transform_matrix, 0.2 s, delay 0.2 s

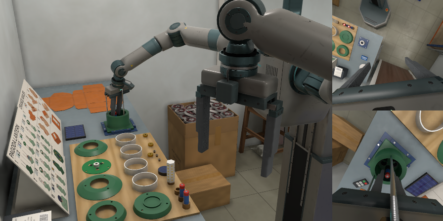R 573 -698 78, 12 -19 -97, 85 53 0, 25. L 478 476 438, 0 0 -100, -54 84 0, 128. Base. Camera 748 1001 770, -24 -90 -38, -96 27 -2
right matrix: -0.521 0.845 0.119 0.573 0.823 0.534 -0.194 -0.698 -0.228 -0.004 -0.974 0.078; gripper: 0.025
left matrix: -0.838 -0.545 0.004 0.478 -0.545 0.838 0.000 0.476 -0.003 -0.003 -1.000 0.438; gripper: 0.128
base: 0.000 0.000 0.000

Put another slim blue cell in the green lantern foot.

right matrix: -0.521 0.845 0.119 0.573 0.823 0.534 -0.194 -0.698 -0.228 -0.003 -0.974 0.155
left matrix: -0.839 -0.545 0.004 0.478 -0.545 0.839 -0.002 0.477 -0.002 -0.004 -1.000 0.438
